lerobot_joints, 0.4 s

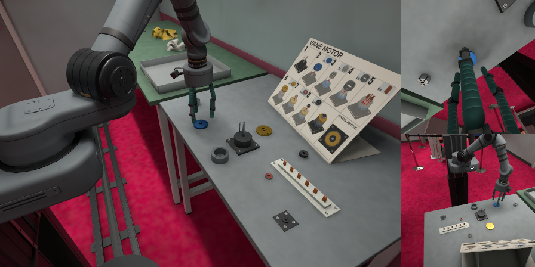R joints -7 -28 44 107 -9 33 26, 519 226 51, 0 0 -100, 0 -100 0, 72. Torso joints 832. Base. Camera 209 -477 535, 32 73 -60, 90 -43 -5
{"j1.pos": -6.5, "j2.pos": -27.9, "j3.pos": 43.7, "j4.pos": 107.4, "j5.pos": -8.6, "j6.pos": 33.5, "j7.pos": 26.0, "grip.pos": 56, "t1.pos": 832.5, "forward.pos": 0.0, "left.pos": 0.0, "turn_left.pos": 0.0}

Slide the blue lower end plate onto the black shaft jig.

{"j1.pos": -6.6, "j2.pos": -27.8, "j3.pos": 44.2, "j4.pos": 107.0, "j5.pos": -8.6, "j6.pos": 33.5, "j7.pos": 25.9, "grip.pos": 56, "t1.pos": 832.5, "forward.pos": 0.0, "left.pos": 0.2, "turn_left.pos": 0.0}
